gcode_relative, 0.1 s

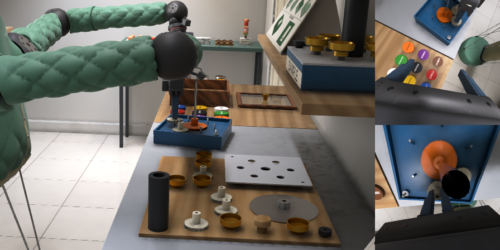R 577 344 80, -1 -1 -100, 14 -99 0, 16. L 571 606 200, 12 -47 -87, -97 -25 0, 110. Base. Camera 712 -1442 547, -5 96 -27, 100 6 3

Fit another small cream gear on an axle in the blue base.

T1 G91 G1 X0.0 Y-0.1 Z-2.3 A0.0 B0.0 C0.0 S0.0
